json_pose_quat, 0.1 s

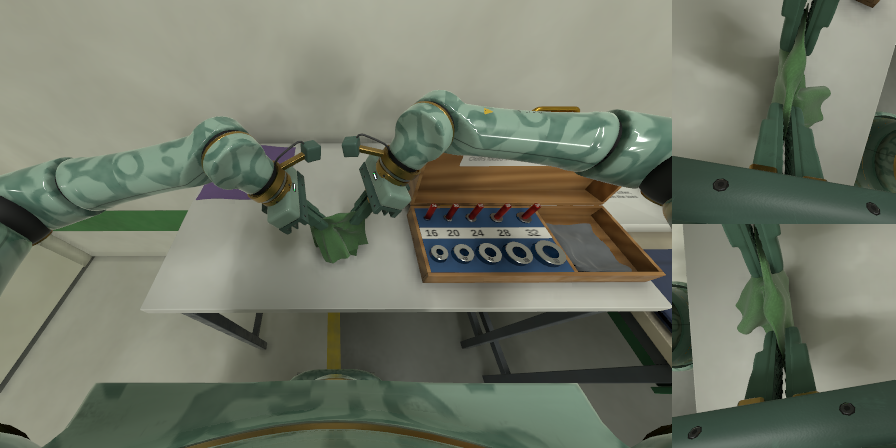R 427 -40 115, -8 44 -90, 99 16 -1, 5. L 415 31 114, 8 -54 -84, -99 -15 1, 4. Base. Head 0 54. Camera 148 0 479, 58 0 -81, 0 -100 0
{"right": {"position": [0.427, -0.040, 0.115], "rotation": [0.176, -0.633, -0.739, -0.146], "gripper": 0.005}, "left": {"position": [0.415, 0.031, 0.114], "rotation": [0.187, 0.729, -0.623, 0.214], "gripper": 0.004}, "base": [0.000, 0.000, 0.000], "head": [0.001, 0.949]}

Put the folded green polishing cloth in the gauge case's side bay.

{"right": {"position": [0.422, -0.042, 0.133], "rotation": [0.172, -0.644, -0.732, -0.145]}, "left": {"position": [0.411, 0.029, 0.132], "rotation": [0.190, 0.720, -0.633, 0.211], "gripper": 0.006}, "head": [0.002, 0.949]}
